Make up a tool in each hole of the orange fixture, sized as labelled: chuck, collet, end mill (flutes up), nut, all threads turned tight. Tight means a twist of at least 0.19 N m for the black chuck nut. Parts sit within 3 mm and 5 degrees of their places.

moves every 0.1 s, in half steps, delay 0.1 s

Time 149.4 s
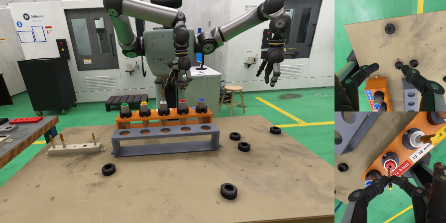C521 R517553471500600500421500562001t500489645i523586642m500507646r477578645e445457473 L614546450500600500485500401043t500531645i523398629m500470647r477397629e634466521

hold
R494504503
R490512503
R490514503
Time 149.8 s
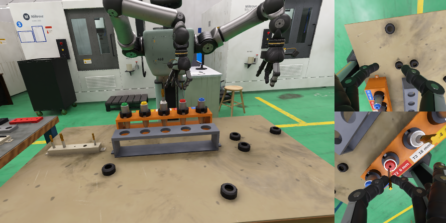C521 R516553471500600500421500562001t500489645i523586642m500507646r477578645e445458473 L614545450500600500485500401043t500531645i523398629m500470647r477397629e634466521

R494510503
R498508502
R498508502
hold
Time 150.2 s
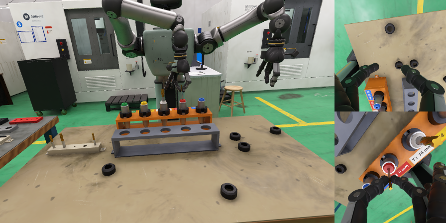C521 R515556472500600500421500562001t500489645i523586642m500507646r477578645e444459472 L614545450500600500485500401043t500531645i523398629m500470647r477397629e634466521

R498500502
hold
hold
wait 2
R496498502
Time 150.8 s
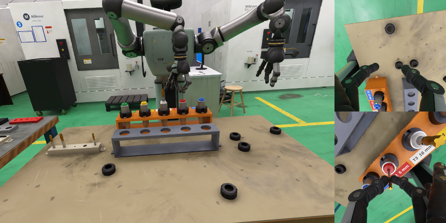C521 R515557472500600500421500562001t500489645i523586642m500507646r477578645e445460472 L614545450500600500485500401043t500531645i523398629m500470647r477397629e634466521

hold
hold
hold
R500512500e508502499
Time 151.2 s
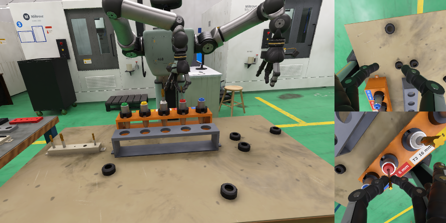C521 R515557472500600500421500562001t500489645i523586642m500507646r477578645e444460472 L614545450500600500485500401043t500531645i523398629m500470647r477397629e634466521

R502524500
R500530500
R498530502
R498524502
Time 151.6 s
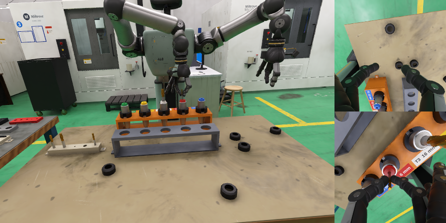C521 R516562471500600500421500562001t500489645i523586642m500507646r477578645e446461471 L614545450500600500485500401043t500531645i523398629m500470647r477397629e634466521

R496516502
R496508502
hold
hold
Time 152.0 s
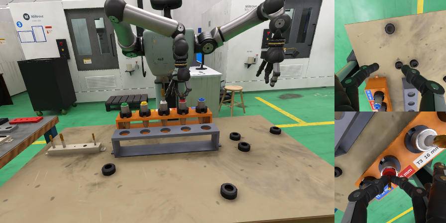C521 R516566471500600500421500562001t500488645i523586642m500507646r477578645e447464470 L614545450500600500485500401043t500531645i523398629m500470647r477397629e634466521

hold
Rt500503499m500496499
Rt500501500m500500501
Rt500499500m500501500
R498496502
R498474502t500499499m500501499
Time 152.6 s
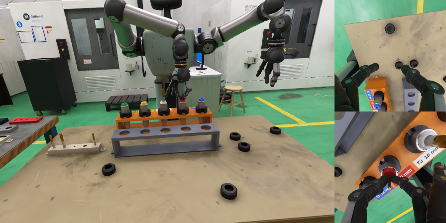C521 R515565471500600500421500562004t500487645i523586642m500508647r477578645e447464470 L614545450500600500485500401043t500531645i523398629m500470647r477397629e634466521

R496446500t500499499
R481426496t500495500i500501499m500505500r500502499
R463420488t500493500i500508494m500508500r500513493
R433444475t500495500i500512491r500514492
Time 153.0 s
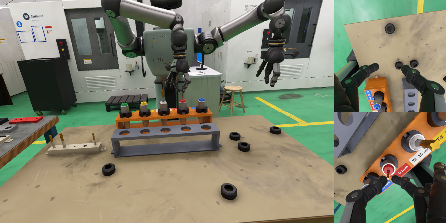C521 R513553470500600500421501562009t500484645i523587641m500511646r477579645e443458473 L614546450500600500485500401043t500531645i523398629m500470647r477397629e634466521

R410474463t500498500i500511492r500514492e421488518
R399496456i500509493r500512491e419498516
R399506456r500510492
R399516458i500503497r500507494
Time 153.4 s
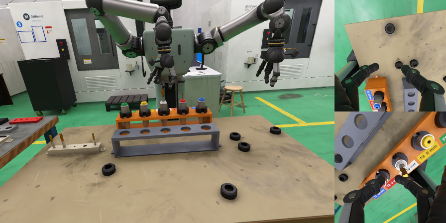C521 R494548462501600500421500562018t500481645i523600632m500517646r477597634e426455477 L614545450500600500485500401043t500531645i523398629m500470647r477397629e634466521

R399520458i500502498
R399522458r500502498
R401524460498502502500e440518520
R401524460e446518522
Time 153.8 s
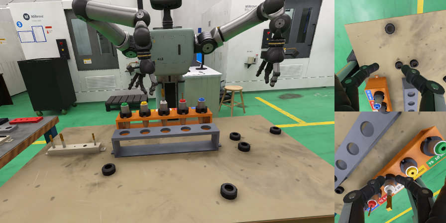C521 R475552453501600500421500562018t500481645i523602630m500517646r477602630e408459481 L614545450500600500485500401043t500531645i523398629m500470647r477397629e634466521

R401524460e448522519
R399526458e450524519
R401526458e456524519
R403528459e461526516
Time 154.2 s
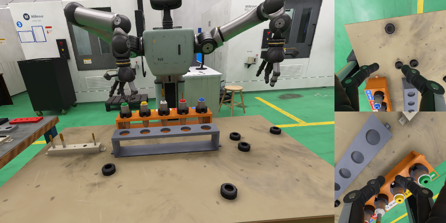C521 R451559443500600500422500562018t500481645i523602629m500517646r477602629e396464486 L614545450500600500485500401043t500531645i523398629m500470647r477397629e634466521

R403530459e467524513
R403532459
R406534461498502500500
R410540463
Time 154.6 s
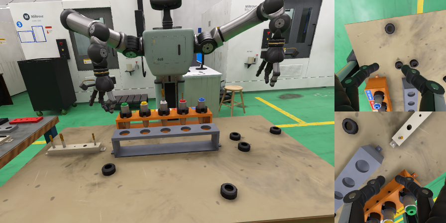C521 R430566434500600500422500562018t500481645i523602629m500517646r477602629e388470489 L614545450500600500485500401043t500531645i523398629m500470647r477397629e634466521

R416544466
R441544476
R462540486e495536488
R483522496
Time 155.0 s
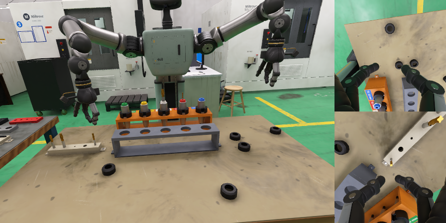C521 R415576427501600500422500563018t500481645i523602629m500517646r477602629e384476490 L614545450500600500485500401043t500531645i523398629m500470647r477397629e634466521

hold
hold
R500498502
hold
